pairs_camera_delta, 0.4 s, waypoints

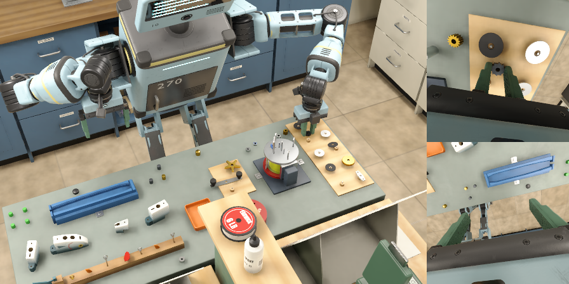R -316 -42 1649, 1 71 71, -93 27 -26, 110. L 343 -39 2015, 2 70 71, 95 -23 21, 23. Base. Camera 1424, -2 -70 -71

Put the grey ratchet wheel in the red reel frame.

R: position x=+0 y=+0 z=+0 | L: position x=-11 y=-13 z=-31 rotation rx=+0.1 ry=+3.5 rz=+3.6 grip=-23 | base forward=+0 left=+0 turn_left=+0.0
